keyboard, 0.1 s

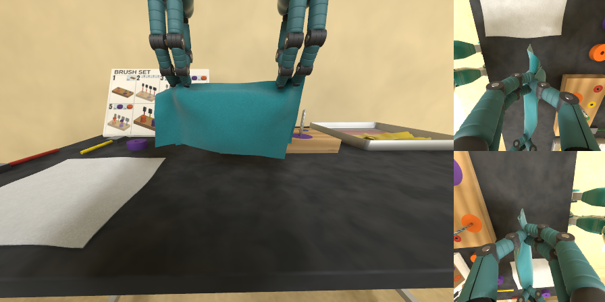R 94 -26 251, 0 100 -2, -3 -2 -100, 0, tips 0 -12 144, 12 0 142, -12 -3 145. L -75 -27 265, -2 100 0, 4 1 100, 0, tips 0 7 143, 12 0 143, -12 -3 144. Base. Head 0 20. Camera 155, 0 34 94, 100 0 0

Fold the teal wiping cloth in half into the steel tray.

B 0 -1 0.0
